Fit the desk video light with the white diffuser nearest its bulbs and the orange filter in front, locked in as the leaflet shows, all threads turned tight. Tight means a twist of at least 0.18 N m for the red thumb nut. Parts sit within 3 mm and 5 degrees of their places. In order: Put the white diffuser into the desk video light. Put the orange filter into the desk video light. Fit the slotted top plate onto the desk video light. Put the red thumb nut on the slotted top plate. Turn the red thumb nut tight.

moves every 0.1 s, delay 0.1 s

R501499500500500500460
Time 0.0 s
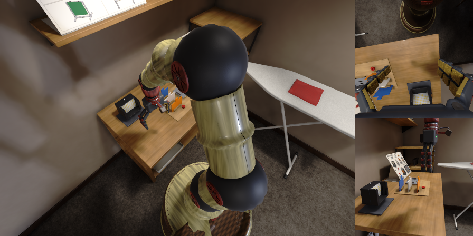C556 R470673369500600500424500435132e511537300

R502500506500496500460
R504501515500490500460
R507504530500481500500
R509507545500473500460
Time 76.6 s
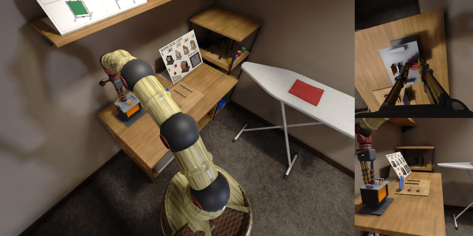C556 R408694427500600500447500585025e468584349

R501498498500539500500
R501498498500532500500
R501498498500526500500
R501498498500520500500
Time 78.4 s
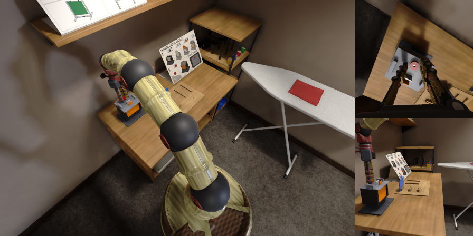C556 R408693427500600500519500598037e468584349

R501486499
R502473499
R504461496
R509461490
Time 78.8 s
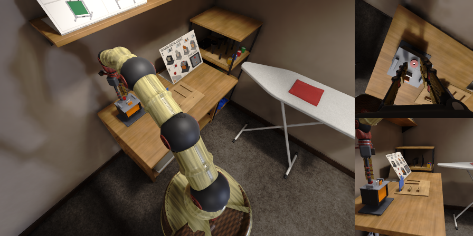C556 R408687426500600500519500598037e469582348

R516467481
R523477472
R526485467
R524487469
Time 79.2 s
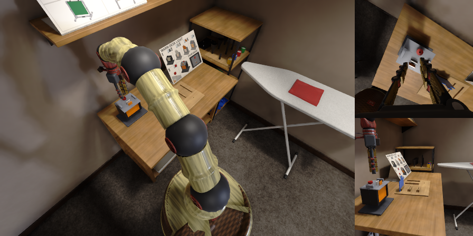C556 R415675418500600501519499598037e475569341

R519490477
R513494485
R506497493
hold
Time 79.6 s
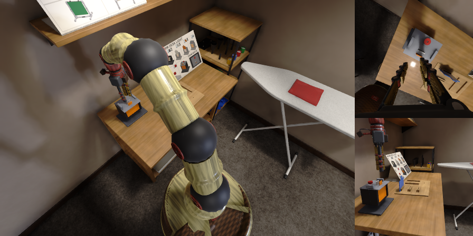C556 R421672410499600501519499598037e480560334

hold
R502498499
hold
hold
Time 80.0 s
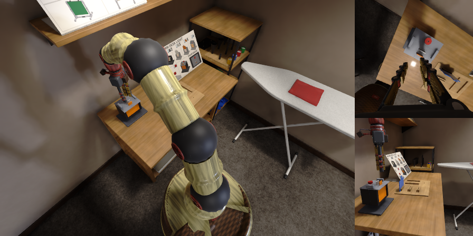C556 R422672409500600500519500598037e481559333

hold
hold
hold
hold
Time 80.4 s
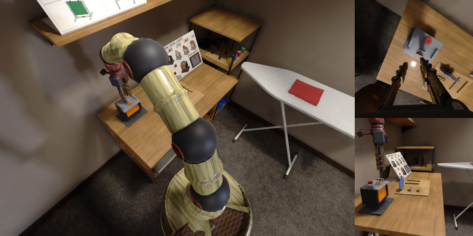C556 R422672409500600500519500598037e481559333

hold
hold
hold
hold
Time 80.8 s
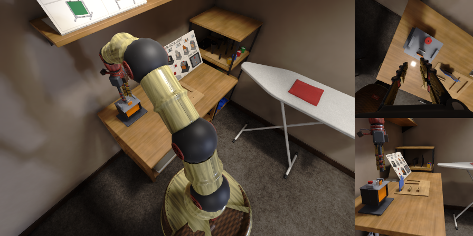C556 R422672409500600500519500598037e481559333

done
